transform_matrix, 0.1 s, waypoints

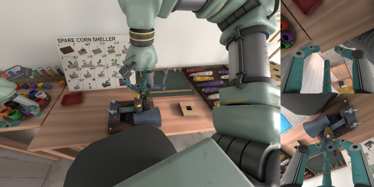R 334 -129 194, 0 0 -100, 97 24 0, 23, tips 0 -16 146, 24 14 145, -14 6 146. L 395 267 148, 1 0 -100, -27 -96 -1, 45, tips 0 30 146, 27 -15 147, -26 -16 146. Base. Head -22 47. Camera 99 -29 430, 63 -26 -73, -37 -93 0
right matrix: -0.237 0.971 0.001 0.334 0.971 0.237 0.001 -0.129 0.001 0.001 -1.000 0.194; gripper: 0.023; thumb: 0.000 -0.016 0.146; index: 0.024 0.014 0.145; middle: -0.014 0.006 0.146
left matrix: 0.963 -0.270 0.007 0.395 -0.270 -0.963 0.004 0.267 0.006 -0.006 -1.000 0.148; gripper: 0.045; thumb: 0.000 0.030 0.146; index: 0.027 -0.015 0.147; middle: -0.026 -0.016 0.146
base: 0.000 0.000 0.000
head: -0.384 0.821

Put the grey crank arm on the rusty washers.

right matrix: -0.230 0.973 -0.001 0.328 0.973 0.230 -0.002 -0.124 -0.002 -0.001 -1.000 0.184; gripper: 0.010; thumb: 0.000 0.004 0.133; index: -0.002 -0.004 0.130; middle: 0.013 -0.011 0.125
left matrix: 0.963 -0.270 0.007 0.395 -0.270 -0.963 0.005 0.266 0.006 -0.007 -1.000 0.149; gripper: 0.046; thumb: 0.000 0.031 0.146; middle: -0.027 -0.017 0.146
head: -0.381 0.821
